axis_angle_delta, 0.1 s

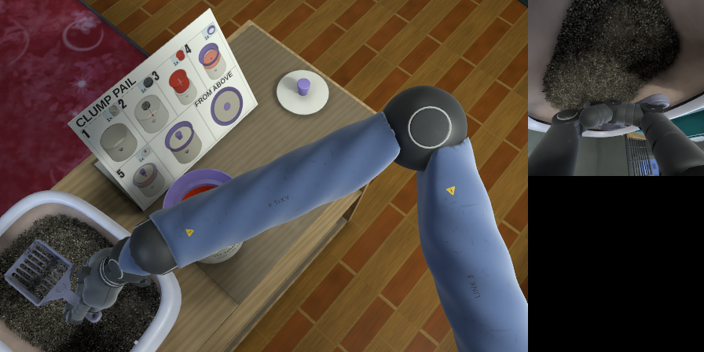R 827 138 151, 33 49 -80, -75 65 9, 0, tips 0 -2 164, 15 -26 119, -15 32 179. Base. Camera 444 -28 1173, 30 -26 -92, -65 -76 0

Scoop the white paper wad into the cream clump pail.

position: 0.0 0.0 0.0; rotation: 0.90 -0.44 -0.02 0.1; thumb: 0.0 0.5 -0.2; index: 0.0 0.0 0.0; middle: 0.0 -1.5 -0.4
base: 0.0 0.0 0.0
